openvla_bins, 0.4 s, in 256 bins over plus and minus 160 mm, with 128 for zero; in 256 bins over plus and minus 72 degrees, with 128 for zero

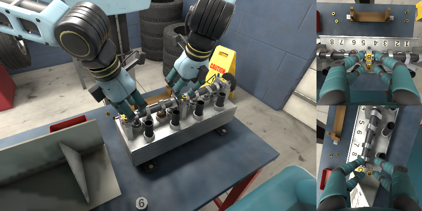R -71 11 451, 21 58 79, 68 49 -54, 21, tips 19 -19 131, 19 19 131, -19 18 131, -19 -19 131. L 71 -48 519, -14 55 82, 87 -32 37, 20, tips 19 19 131, 19 -18 131, -19 -19 131, -19 18 131. Base. Camera 509, 0 -75 -66

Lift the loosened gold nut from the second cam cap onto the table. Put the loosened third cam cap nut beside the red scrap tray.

129 134 120 128 188 182 49 128 128 128 128 128 128 128 128 128 128 128 128 138 128 127 128 189 182 47 128 128 128 128 128 128 128 128 128 128 128 128 128 128 128
